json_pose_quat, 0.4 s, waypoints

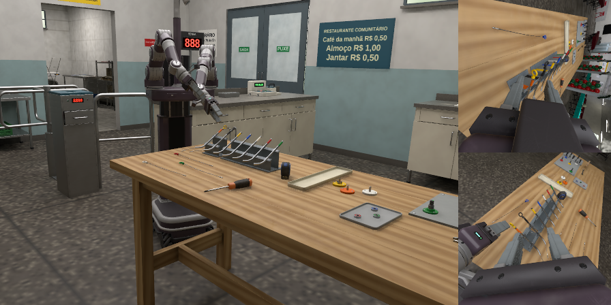R 664 -71 303, 63 47 -62, 77 -51 39, 50. L 640 36 177, 75 26 -61, 65 -14 74, 44. Base. Camera 2566 -737 482, -89 39 -24, 39 92 2
{"right": {"position": [0.664, -0.071, 0.303], "rotation": [0.028, -0.750, -0.496, -0.436], "gripper": 0.050}, "left": {"position": [0.640, 0.036, 0.177], "rotation": [0.188, 0.640, 0.627, 0.402], "gripper": 0.044}, "base": [0.000, 0.000, 0.000]}

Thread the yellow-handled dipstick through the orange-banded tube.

{"done": true}
